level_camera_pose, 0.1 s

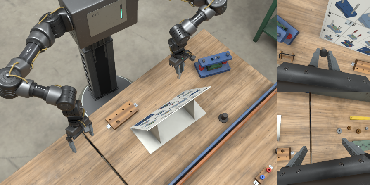R -250 1407 508, 12 91 -40, -58 -26 -77, 110. L 247 1471 952, 18 97 -18, -72 0 -69, 25. Base. Camera 1679, 1 88 48, 100 -1 0
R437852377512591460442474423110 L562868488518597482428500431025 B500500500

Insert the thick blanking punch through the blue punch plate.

L573866496521597485440500420000
